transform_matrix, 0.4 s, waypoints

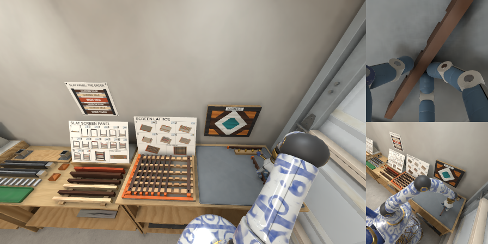R 450 -334 32, 0 -1 -100, 0 -100 1, 13, tips 0 -26 146, 7 4 147, -8 4 147. Base. Camera 27 154 747, 80 3 -60, 4 -100 0
matrix: 1.000 0.002 0.001 0.450 0.002 -1.000 -0.006 -0.334 0.001 0.006 -1.000 0.032; gripper: 0.013; thumb: 0.000 -0.026 0.146; index: 0.007 0.004 0.147; middle: -0.008 0.004 0.147
base: 0.000 0.000 0.000

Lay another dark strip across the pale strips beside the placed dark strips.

matrix: 1.000 0.002 0.005 0.450 0.002 -1.000 -0.006 -0.334 0.005 0.006 -1.000 0.031; gripper: 0.007; thumb: 0.000 -0.021 0.146; index: 0.003 0.002 0.146; middle: -0.004 0.002 0.146
